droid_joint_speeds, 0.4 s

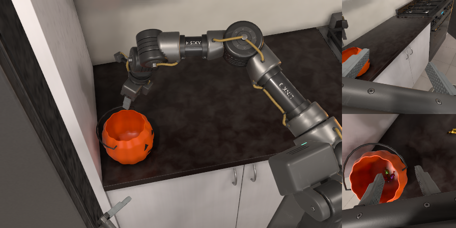R joints 117 21 -115 68 -69 16 -48, 707 -236 194, 34 5 -94, 14 -99 0, 60. L joints 62 51 -31 134 -53 24 -113, 391 107 271, -4 -96 -29, -89 16 -42, 110. Torso joints 715. Camera 52 378 1160, 40 -50 -77, -82 -57 -7

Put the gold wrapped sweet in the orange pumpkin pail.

[-0.16, 0.42, -0.06, -0.03, 0.42, -0.26, -0.37, 0.42, 0.00, 0.00, 0.00, 0.00, 0.00, 0.00, 0.00, 0.00, 0.000]
